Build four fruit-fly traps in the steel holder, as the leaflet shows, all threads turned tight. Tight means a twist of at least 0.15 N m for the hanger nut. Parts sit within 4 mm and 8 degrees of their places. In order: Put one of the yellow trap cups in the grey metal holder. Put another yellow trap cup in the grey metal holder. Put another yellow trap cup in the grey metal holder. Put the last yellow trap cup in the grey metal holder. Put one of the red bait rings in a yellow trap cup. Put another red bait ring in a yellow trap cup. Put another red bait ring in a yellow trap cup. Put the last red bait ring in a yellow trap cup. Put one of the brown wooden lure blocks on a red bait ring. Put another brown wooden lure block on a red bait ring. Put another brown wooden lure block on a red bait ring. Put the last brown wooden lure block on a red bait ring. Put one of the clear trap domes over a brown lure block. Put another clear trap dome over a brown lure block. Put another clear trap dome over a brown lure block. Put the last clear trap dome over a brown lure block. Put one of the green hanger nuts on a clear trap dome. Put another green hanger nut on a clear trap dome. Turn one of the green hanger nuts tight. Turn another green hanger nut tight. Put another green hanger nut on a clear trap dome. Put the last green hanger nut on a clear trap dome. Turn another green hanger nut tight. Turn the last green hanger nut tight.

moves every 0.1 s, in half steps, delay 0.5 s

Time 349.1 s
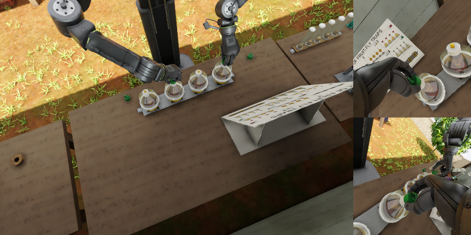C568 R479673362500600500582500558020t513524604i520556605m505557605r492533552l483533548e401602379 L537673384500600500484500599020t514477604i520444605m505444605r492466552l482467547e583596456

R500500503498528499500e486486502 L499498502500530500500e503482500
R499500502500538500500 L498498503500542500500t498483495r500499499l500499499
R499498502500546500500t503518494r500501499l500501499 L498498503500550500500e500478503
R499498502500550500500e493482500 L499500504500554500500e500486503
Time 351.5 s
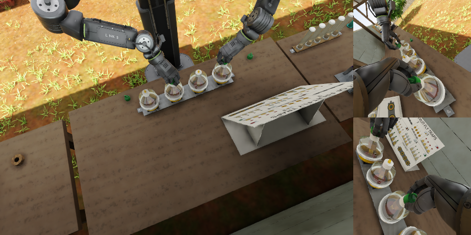C568 R479673362500600500580500439019t512523604i520555605m505556605r492536547l482535543e391600382 L537673385499600500592501538017t518475604i520446605m504446605r491464547l482465543e582602457

R500498500500542500500t503519493i498491497 Lt500501500i500499500m500499500
R500498500500548500500t504522492i498490496m500489495 Lt499501500i500498500m500498500
R499498502498552499500t505524491i498489496m499487495e525520496 Lt499501500i500498500m500498500
R499498502498552499500t506525490i498488496 Lt499502500i500497500m500498500
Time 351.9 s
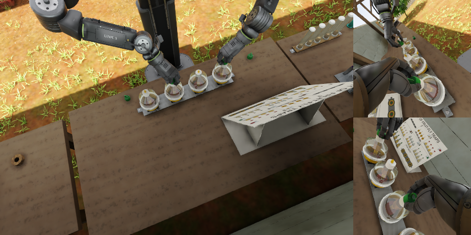C568 R479673362500600500581500441019t513524604i520555605m505556605r492536547l482535543e391600382 L537673385499600500591501541017t517475604i519446605m504445605r491464547l482465543e583602457

R499498502498552499500 Lt498509500i500493500m501492500r500501502l500501502
R499498502500552500500m500486494 Lt496514500i500487500m501488500r500501503
R499498502500548500500 Lt496513500i500488500m501488500r500502506l501502505
R499498502500542500500t509525490i498489497 Ll500501503
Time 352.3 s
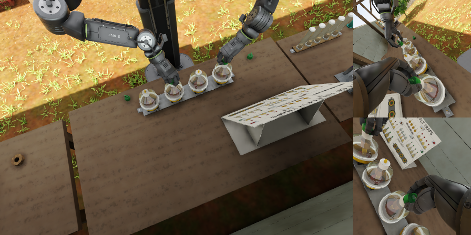C568 R479673361500600501563500422019t511524604i520554605m506556605r492536547l482535543e393603381 L537673385499600500591501541022t518477604i520444605m504443605r491464547l482465543e583602457

R499500502499528502500 Lr500500503l500500503
Rt512525490e518498495 Lr500500502l500500501
Lt499501500r500500502l500500501
Ll500500501
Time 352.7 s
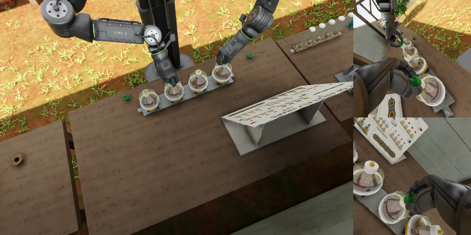C568 R479673361501600500540500409018t509524604i520554605m506557605r492536547l482535543e397606380 L537673385499600500591501541041t515487604i520434605m505434605r492465549l481466545e583602457

R499498502500502500500t513526489
R499498502500500500500 Li500499500r500500501l501500501
hold
hold
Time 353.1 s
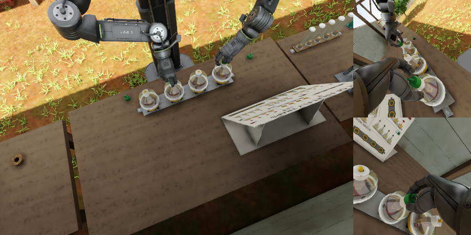C568 R479673361500600500526500403018t508524604i520553605m506557605r492536547l482535543e400607380 L537673385499600500591501541051t513493604i520429605m505429605r492466554l482466548e583602457

Rt513526489i497489496m498485494 Ll500501501
hold
Rt512522492i498491497m498487495
R496500502500498500500t505510498i500496499m500494498
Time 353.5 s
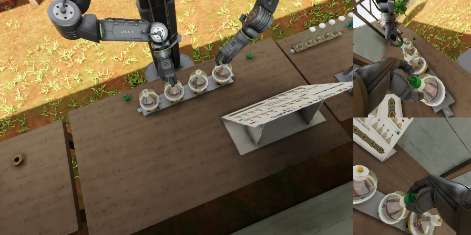C568 R479673361500600500527500404018t509524604i520553605m506557605r492536547l482535543e400606380 L537673385499600500591501541052t513493604i520429605m505429605r492466555l482466549e583602457

R496500502500494500500t499500500i501500500m501500500
R496500502500480500500t499499500i500501500m501501500
R496500502500462500500t499499499i500502500m501502500
R499500502500436500500t500499500i500503500m500503500
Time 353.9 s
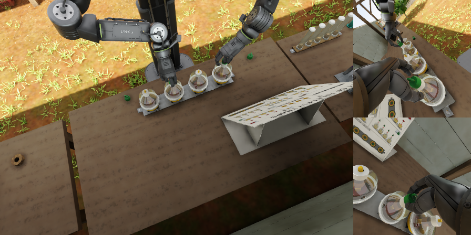C568 R480673361500600500527500404019t511524604i519554605m505557605r492536547l482535543e400606380 L537673385499600500591501541052t513493604i520428605m505429605r492466555l482467550e583602457

R499500502500410500500t500496500i500505500m500505500e455468508
R499498502500394500500t501493500i500507500m500506500r500500501l500499501
R498498503501386498500t502495500m499503500r500498505l500498505
R498496503501394498500t502498500m499500500r500499504l500499503e506428492
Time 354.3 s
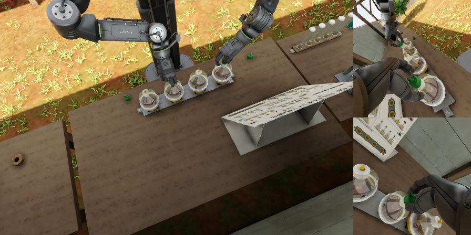C568 R479673362500600500537500407023t510521604i520555605m506558605r492536547l482535543e398606380 L537673385499600500591501541052t513493604i520428605m505429605r492466555l482467550e583602457

R500494500501406496500t502500500r500498506l501498503
R501492496498418496500l501499503e517470493
R500494493498422496500r500499504e506518499
R501494498500420497500r500500502
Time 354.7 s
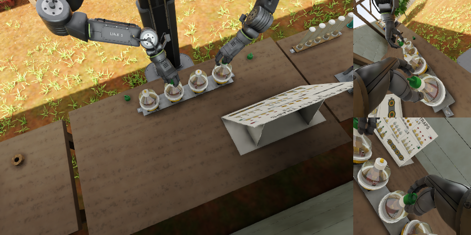C568 R479674362498600501581502441034t511516604i520562605m506564606r492536548l482534544e392600381 L537673385499600500591501541052t513493604i520428605m505429605r492466555l482467550e583602457

R500496503500436497500l500500501
R499496504501460496500
Rl500500501
hold
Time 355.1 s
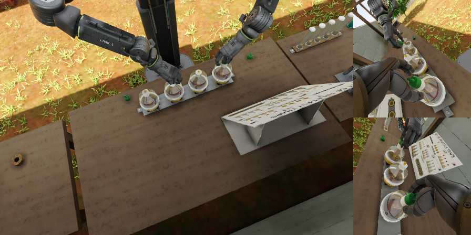C568 R479673362498600500599502489034t512516604i520563605m505563605r492534554l482532548e394593380 L537673385499600500591501541052t513493604i520428605m505429605r492466555l482467550e583602457

hold
hold
R500498503500504500500t500504501i500495500m500495500
R502498504500506500500t500509501i500489500m500489500
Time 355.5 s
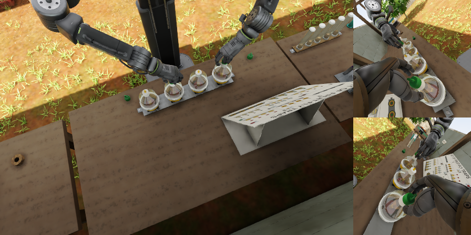C568 R479673361500600500599500517034t512516604i520563605m505563605r492534555l482532549e394599381 L537673385499600500591501541052t513493604i520428605m505429605r492466555l482467550e583602457

R501498506500508500500t500503500i499498500m500498500
R499498504500510500500t501513497i499493499m500493498r500500498l500501499
R498500503500524500500t502522492i498490496m500490495l501500498e505476496
R499500502499538502500t503527490i498485495m499486494r500500497
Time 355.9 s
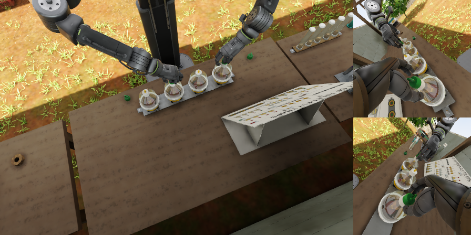C568 R479673362500600500599500517030t512518605i520560605m505560606r492534555l482532550e393599381 L537673385499600500591501541052t513493604i520428605m505429605r492466555l482467550e583602457

R499498502499544502500t503525491m499488495l501500498
R500498503500542500500t505524491m499488495r500500498l501500498e507470497
R500498503500540500500r500500498e497488500
R499498504500538500500t508525490i498488496r500500498l500500498
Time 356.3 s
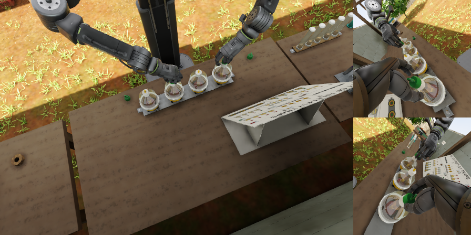C568 R479673362500600500599500510020t512523604i520556605m505556605r492534554l482533549e393597381 L537673385499600500591501541052t513493604i520428605m505429605r492466555l482467550e583602457

R498498503500540500500
R499498502500540500500t511525490r500500498l500500498
R500498500498540499500
R500498500498538499500t515524491m500486495r500501498l500501499
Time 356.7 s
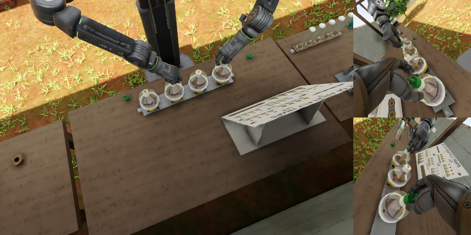C568 R479673362499600500599501483018t507524604i520554605m505555605r492534551l483533546e394591380 L537673385499600500591501541052t513493604i520428605m505429605r492466555l482467550e583602457

R499498502498532499500
R499498502500524500500t516525490l500501499
R499498502500496500500
Rt518525490m498486494r499501499l500501499
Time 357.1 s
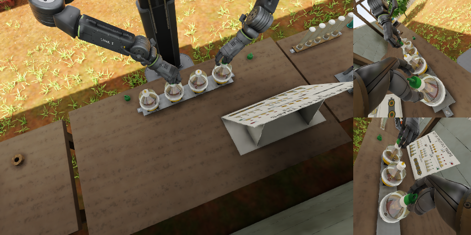C568 R479673362499600500594501465018t505525603i520553605m505556605r492533549l483533545e392594381 L537673385499600500591501541052t513493604i520428605m505429605r492466555l482467550e583602457

hold
hold
Rt518526489r500501499
Rt514520493i498491497m499489496
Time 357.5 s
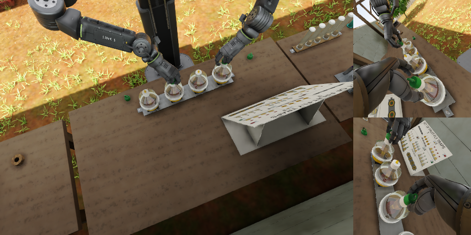C568 R479673362499600500589500454018t505525603i520553605m507556605r492534548l482534544e391597381 L537673385499600500591501541052t513493604i520428605m505429605r492466555l482467550e583602457

Rt505507499i499497499m500496499
R499496502t500499500i500501500m500501500r500499500 L499496502
R499492502t500499500i500501500 L499492502
R499486502t501499500i500502500m500502500 L499486502
R498474503t501498500i500502500m500503500 L498478503
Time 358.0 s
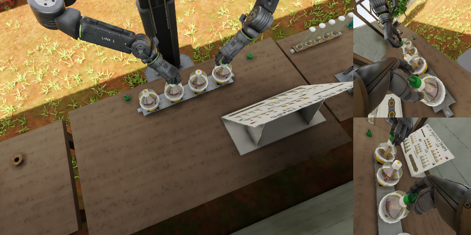C568 R479673362500600500591500458018t506524604i520554605m505556605r491536547l482535543e391596381 L537673385499600500591501541052t513493604i520428605m505429605r492466555l482467550e583602457

R498460503t502494500i500506500m500506500r500500501l500500501 L497470508500498500500
R493436503500498500500t504488500i500512500m500511500r500498502l501498502 L490466518500496500500
R486418502500496500500t505486500i499514500m500513500r500499505l500499504 L483466527500492500500
R473420503500490500500t504490500m500508500l500499503e464446516 L477482543500486500500
R458438505500484500500r500500503e462456520 L477498557500480500500
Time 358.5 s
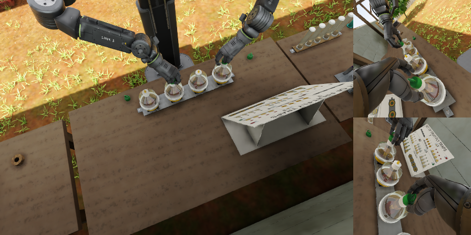C568 R479672362499600500591500458023t506522604i521556605m506558605r492535547l482535543e391595381 L537672385499600500591501541052t513493604i520428605m505429605r492466555l482467550e583601457

R438476505500476500500t502499500r500500502l500500501 L495514570500474500500
R421512505500470500500r500500502l500500501 L518524576500470500500
R403544503500466500500 L545530578500466500500
R393560503500462500500r500500502l501500501 L567534579500466500500e521500593
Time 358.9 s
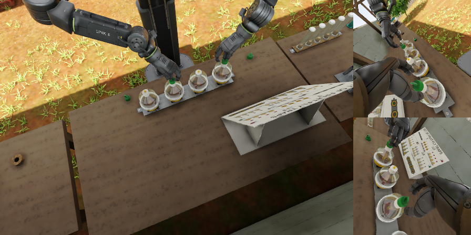C568 R478661362500600500591500459047t510510604i520569605m506570605r492533551l482533546e387588383 L536666387499600500590501544052t513493604i520428605m505429605r492466555l482467550e585598461

R384566502500460500500l501500501 L584538571500466500500
R381566502500458500500l500500501 L593544563500468500500
R378564500500456500500l500500501 L596550551501472498500
R378562500500456500500l500500501 L598556542501476498500
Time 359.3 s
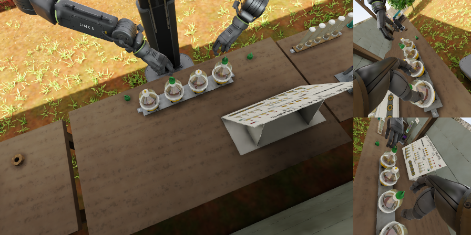C568 R465659363500600500597500474052t512507604i520572605m506571605r492533554l482533548e377587388 L537670400500600500581501559052t513493604i520428605m505429605r492466555l482467550e589596473

R379566498500458500500 L597560532501480498500
R386570498500462500500l500500501 L594562527501482498500
R402576497500470500500 L584560520501486498500
R422578496500476500500e508526496 L573554517500488500500
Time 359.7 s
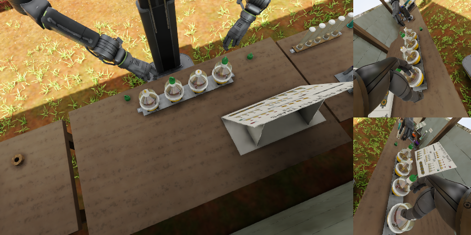C568 R448669363500600500600500494052t513507604i520572605m506571605r492533555l482533549e365595396 L550676410499600499570501572052t513493604i520428605m505429605r492466555l482467550e591598488

R446574497499484502500 L560548513498490499500
R465566498499490502500 L545540509498492499500
R478550499 L530532506
R490536500 L518524505
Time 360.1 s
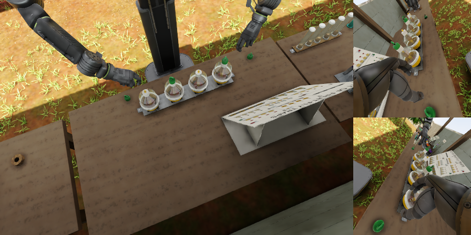C568 R428681362500600500598500518052t513507604i520572605m506571605r492533555l482533550e361600401 L566686415500600500561500580052t513493604i520428605m505429605r492466555l482467550e591601493

R494520501 L509514504
hold
hold
hold
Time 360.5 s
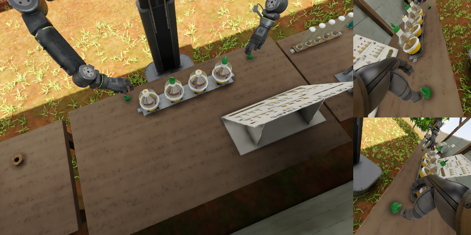C568 R419693362500600501596500527052t513507604i520572605m506571605r492533555l482533550e363605400 L576694417500600500556500583052t513493604i520428605m505429605r492466555l482467550e591605493

hold
hold
hold
R502500501
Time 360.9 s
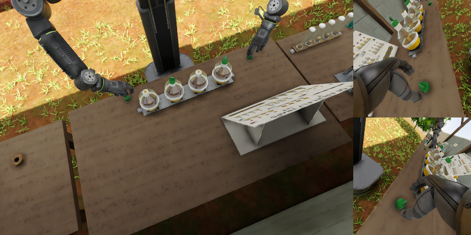C568 R418697362500600500596500527052t513507604i520572605m506571605r492533555l482533550e364606399 L578697417500600500556500583052t513493604i520428605m505429605r492466555l482467550e590606492

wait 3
R500512503500498500500t500505500i500497500m500497500 L499512502t500496500i500504500m500503500
R502526501t500507500i500494500m500495500 L499526502500498500500t500494500i500506500m500505500
R502540501498498499500m500495500 L499540502
R500546500498498499500t500505501i500495501m500495500 L500548503t500495500i500505500m500505500
R500544500t500504501i500496501m500495500 L500544503t500496500i500504500m500505500e494524477
R499536502i500495500m500495500 L500536503501500498500t500496500i500505500m500505500e495520479
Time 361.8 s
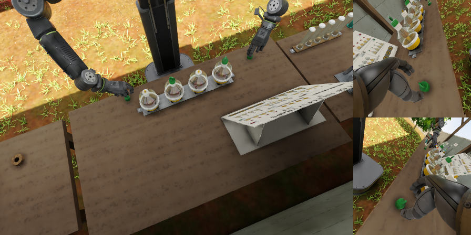C568 R418698362500600500596500527048t513509604i520570605m506570605r492533555l482533550e364606399 L578698417500600500556500583049t513492604i520430605m505430605r492466555l482467550e590606492

R500524503t500504500i500494500m500495500 L500524503t500496500m500505500e497512483
R499514502t500505500i500494500m500495500 L499514502t500496500i500504500m500505500
Rt500505500i500494500m500495500 Lt500496500i500504500m500505500
Rt500505500i500494500m500495500 Lt500496500i500504500m500505500
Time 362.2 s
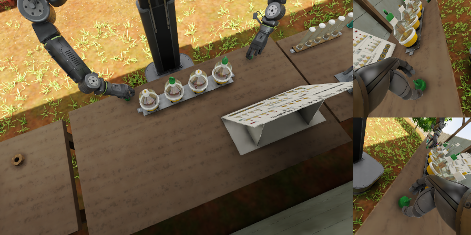C568 R419704361500600500596500528037t513515605i520565606m506564605r492533555l482533550e367611397 L578705417500600500555500583038t513486604i520436605m505435605r492466555l482467550e590610489

Rt500505500i500494500m500495500 Lt500496500i500504500m500505500
Rt500501500i500499500m500495500 Lt500496500i500504500m500505500
Rt500505499i500497499m500499499 Lt500501500i500504500m501500500
Rt501510497i499496498m500498498r500501498l501500498 Lt500499500i500499500m500501500
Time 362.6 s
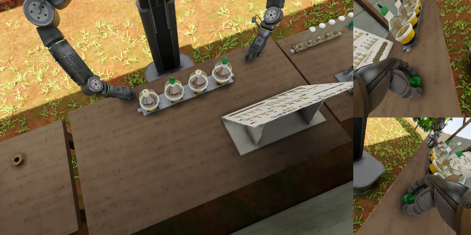C568 R419708361500600500596500528025t513520605i520558606m506558605r492533555l482533550e369613397 L578708417500600501555499583028t513482604i520441605m505442605r492466555l482467550e589612488

Rt501512497i499495498m500497498r500500497 Lt500494499i500500499m500503499r500500499l500500499
Ri499494498m499495498 Lt501488497i500502499m499505498r500500497l501500498
Rr500500498l501500498 Lt500490498
Rr500500498 Li499504499m500505498l501499498
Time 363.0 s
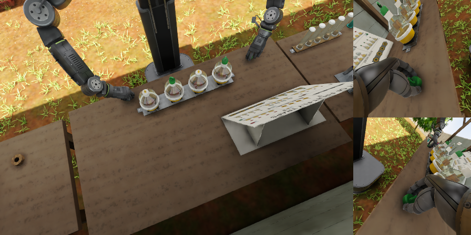C568 R419708361500600500596500528022t513520605i520555606m506555606r492533555l482533550e369613397 L578708417500600500555499583023t513481605i520445605m506445606r492466555l482467550e589612487

Rm500495499r500500498l500500498 Li499505499r500500498l501500498
Lr500500498
Rr500500498l500500498 Lr500500498l500500498
hold
